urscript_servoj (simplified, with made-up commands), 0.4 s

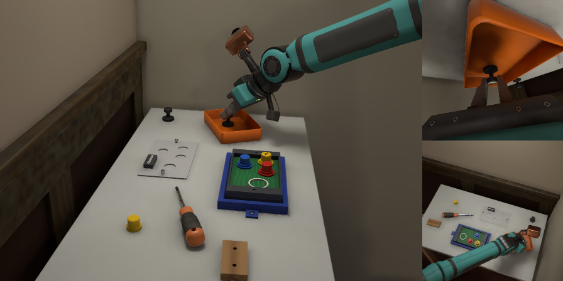R joints 21 16 102 3 19 -4, 875 -302 39, 65 -23 -73, 32 95 0, 21. Camera 498 747 470, 34 -84 -42, -92 -39 3
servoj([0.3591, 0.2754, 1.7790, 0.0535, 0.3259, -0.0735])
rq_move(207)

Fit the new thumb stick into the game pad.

servoj([0.3592, 0.2740, 1.7761, 0.0497, 0.3320, -0.0698])
rq_move(174)
